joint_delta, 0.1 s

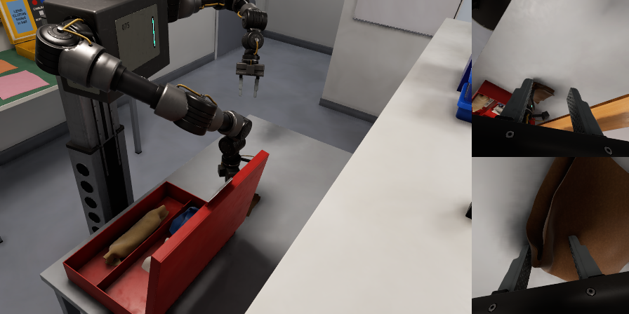R joints 68 -12 -120 62 -60 -9 132, 457 27 14, 3 -4 -100, 59 -81 5, 49. L joints 81 75 -91 129 -61 0 72, 391 340 260, 13 -38 -91, 94 35 -1, 49. Torso joints 888. Base. Camera 802 -933 941, -26 76 -60, 93 37 7

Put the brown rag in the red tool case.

R499501498494502502494495 L500500500499500501499500 B500500500
